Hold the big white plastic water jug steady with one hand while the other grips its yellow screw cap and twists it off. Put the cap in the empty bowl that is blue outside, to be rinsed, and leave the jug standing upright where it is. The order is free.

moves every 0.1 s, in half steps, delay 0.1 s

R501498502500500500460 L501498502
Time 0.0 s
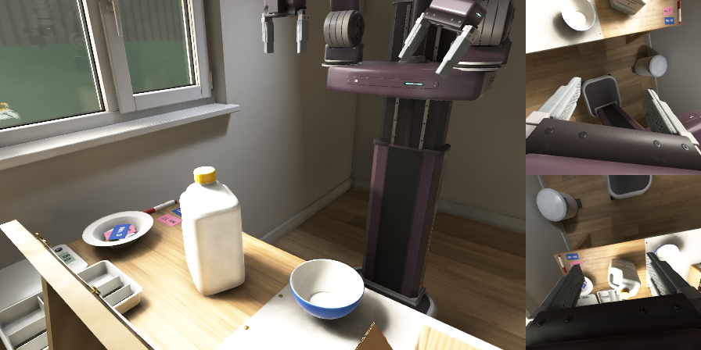C523 R512510476500600500577500437094e550419521 L582519434457590506459475588094e633418472

R489502494497500503460 L492496494496508501500
R473508481492498507461 L478494484488522505500
R451516468488496511500 L461492473483538507500
R433520460486496515500 L446488462475550511500
R424522455483496517500 L438488459472556514500
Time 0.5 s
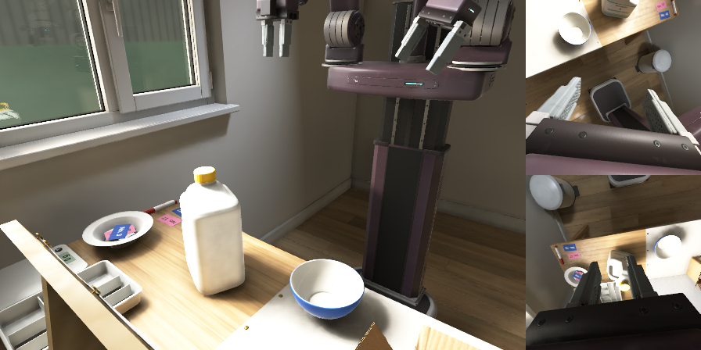C523 R504513471494600494578501438040e547420518 L576518430455589506480483597094e631418469

R419522456483494520500 L436488460469556514500
R419520462484494522500 L436490463468554515500
R420518466484494522500 L436490466468556515500
R417518469483494523500 L435492469468556515500
R414518472484496524500 L435494472466554516500
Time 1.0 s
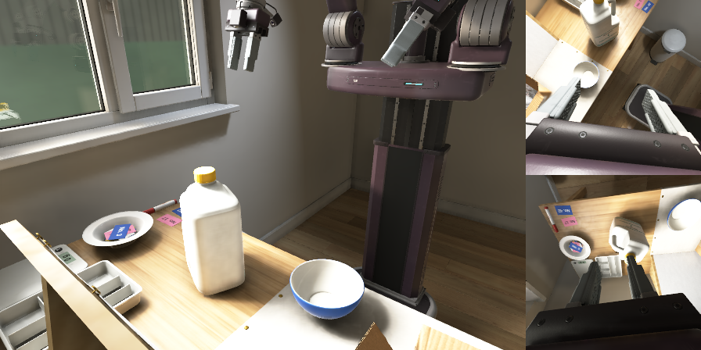C523 R479520459476594477581507442040e535426510 L555516418447585508538516591094e620422455

R412516476486496526500 L434496473465554518500
R413516480487496527500 L434496476464554516500
R413516486488496529500 L435498477464552516500
R411514490488496529500 L433498479462552517500
R410512494489498530500 L433500481462552517500
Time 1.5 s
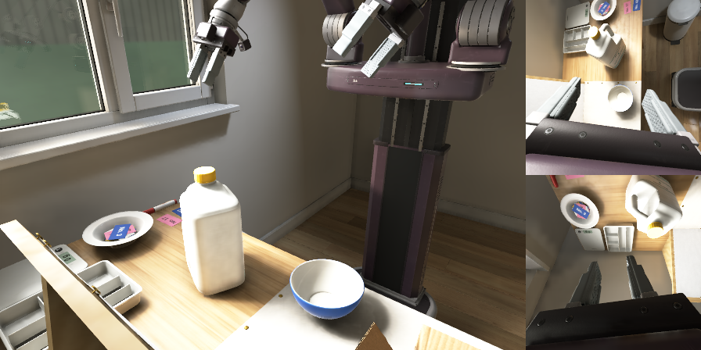C523 R455525453455583466580520444040e523434505 L536516411440579509572549550094e610429447

R411512498491498532500 L434502486462550517500
R409514502491498535500 L434504489460550519500
R409512508491496535500 L435506490460550519500
R413514507486492536500 L437506492460550519500
R422518496481486536500 L437506494459548520500
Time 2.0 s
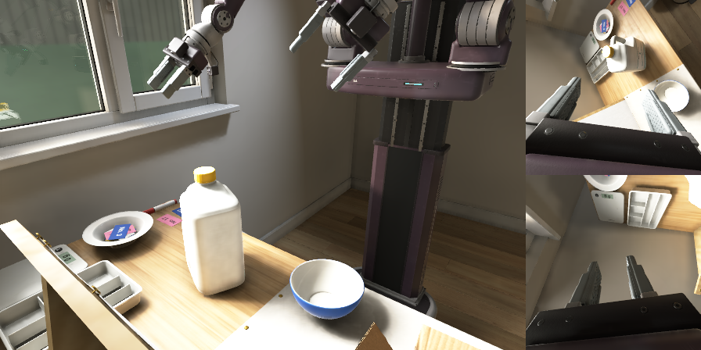C523 R429529452435562456574539444040e510446503 L518518407433573513573568491094e599437440

R446524484477478528500 L436508497459548520500
R478528474473470518500 L438508499459546520500
R508534469470464508500 L440510502457546521500
R532540472472462498500 L443510505456544523500
R551544479475460490500 L443510508454544524500
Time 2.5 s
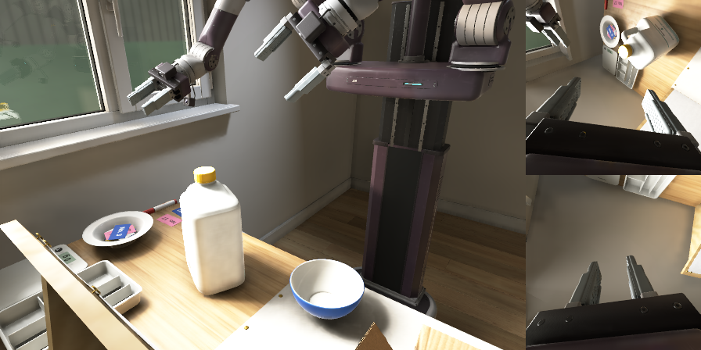C523 R423538446442541430581538455040e498459505 L501521407428567517547566441094e591446437

R565546486477460483500 L445512511456544523500
R571546493480460477500 L447514512456542523500
R576546502482460476500 L447514515454540524500
R580544512482460476500 L448514516454540527500
R585542521482460476500 L451514519454540527500
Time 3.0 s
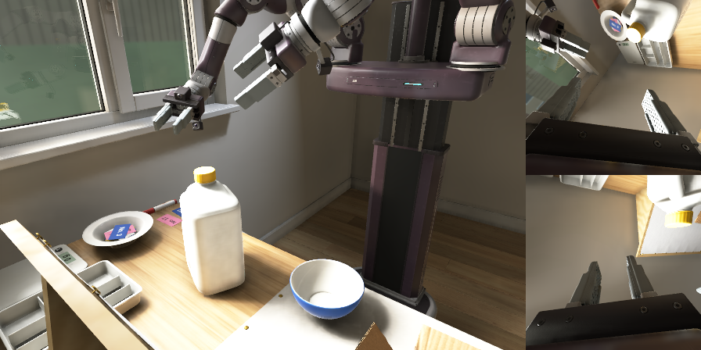C523 R440551444478532408597515482040e490474510 L485526411422559521503538407094e582459435

R575532528482468479500 L459514520459534523500
R560520530480474483500 L469510516465528520500
R542510524481482490500 L479506513473520515500
R527504519485490498500 L485504510481514511500
R516502512490494501500 L492504507488508508500
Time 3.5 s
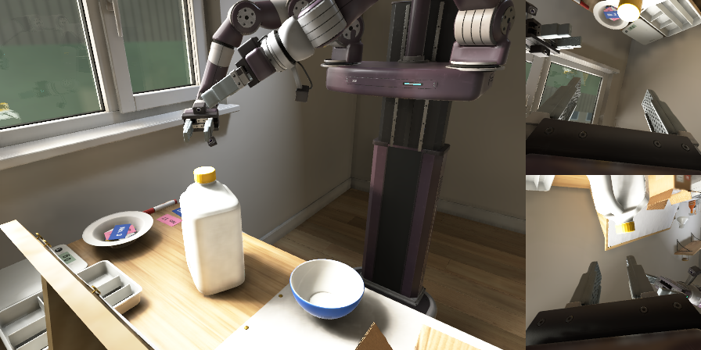C523 R455558451505516401600500505040e485489517 L474530415419552525471502404094e576471435

hold
R504498502
L504496499
hold
hold
R504496499
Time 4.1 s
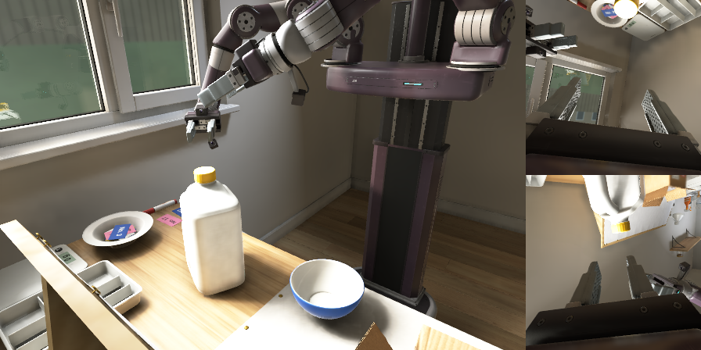C523 R456558452506514401600500506040e485490517 L474530415418552525470500404094e576472435

L507496502
R506496500
hold
hold
hold
R502500499 L503500500
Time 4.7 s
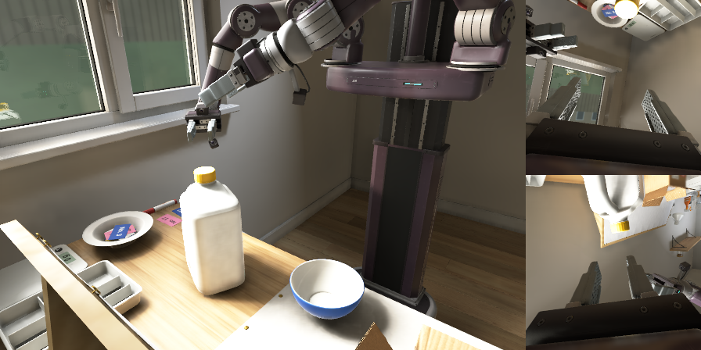C523 R456558452506514401600500506040e485490517 L474530416418552525471500404094e576472435

R503510500e499516498 L504510502e499516498
R503524500e499530498 L506524500e499530498
R503536500e499542498 L503538500e497540497
R503544500e499550498 L503544500e495544497
R503542500e500546500 L503542500e497544497
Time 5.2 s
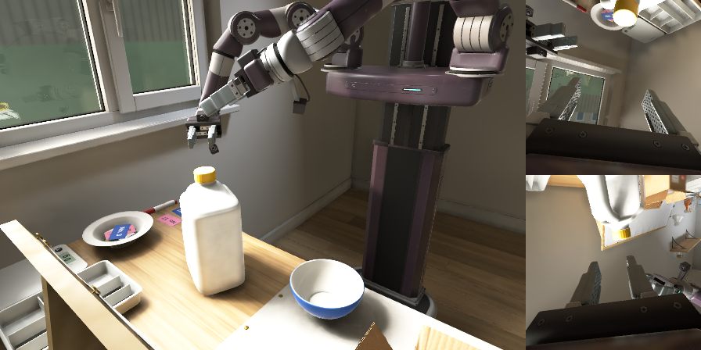C523 R456565452506514401600500506040e485498517 L474537416418552525470500404094e576479435

R503536500e500540500 L506536500e499542498
R504532502e500540500 L506534500e500542500
R506538500e500544500 L504538502e499544498
R503538500e499544498 L504538502e497544500
R502538499e499544498 L503540500e499544498
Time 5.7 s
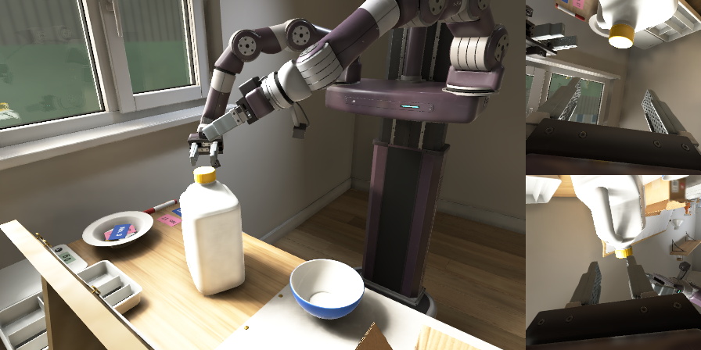C523 R457575452506514401600500506040e485507517 L474547416418552525470500404094e576488435

R503536500e500542500 L503536500e499542498
R503536500e500542500 L503536500e499542498
R504536502e500542500 L504536502e499542498
R503532500e500538500 L504532502e499540498
R503524500e500530500 L504526502e500536500
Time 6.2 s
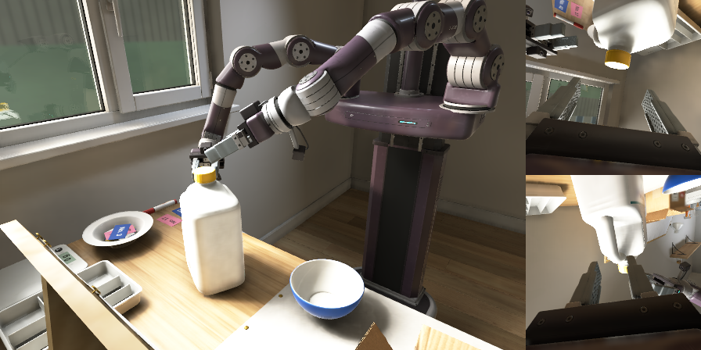C523 R456587452506514401600500506040e485518517 L474558416418552525470500404094e576499435

R503512500e500518500 L503512500e500522500
R503502500
hold
hold
hold
